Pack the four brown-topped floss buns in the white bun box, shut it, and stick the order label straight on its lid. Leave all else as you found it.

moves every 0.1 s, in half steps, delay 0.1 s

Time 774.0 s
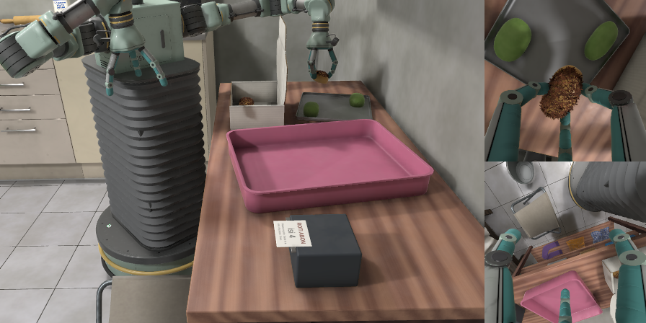C528 R426585534510599505576489564142t500418647i571541647m429541647e361560510 L565612634497597477443480420051t500532646i530483646m471483647e533559707

L416478611496494516500
L412478610496494516500
L406476604497494514500e438562576
L396472589501496513500e445556561
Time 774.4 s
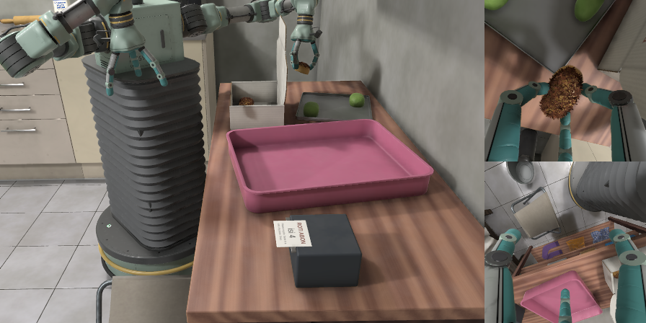C528 R426585534510599505576489564142t500418647i571541647m429541647e361560510 L550609654490596474448472419051t500532646i530483646m471483647e522569726

L387468568504496513500e453546547
L377464535511498511500e474522525
L371462504516498513500
L373456471520498511500
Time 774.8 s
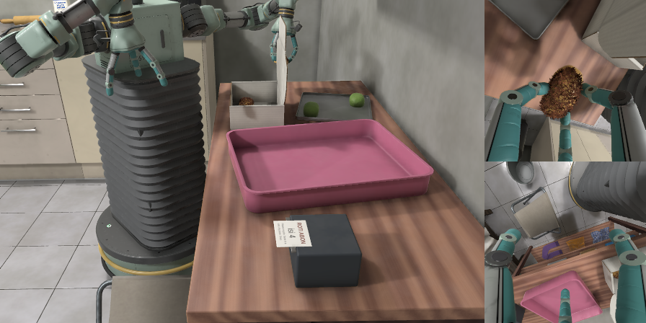C528 R426585534510599505576489564142t500418647i571541647m429541647e361560510 L530604665484596476452471417051t500532646i530483646m471483647e513578736

L379452449523498509500
L390454426523498503500
L404462406523500500500
L431480385518500493500e577376370
